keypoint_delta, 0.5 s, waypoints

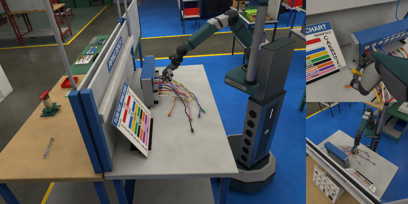R 26 743 1323, -15 77 -62, -63 41 65, 2, tips 18 35 106, 19 57 107, 6 46 63. Base. Camera 964, -5 55 83, 100 9 0

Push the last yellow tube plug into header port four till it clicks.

R512505614460495505476495503t502509496i501490494m500500500 B500500500
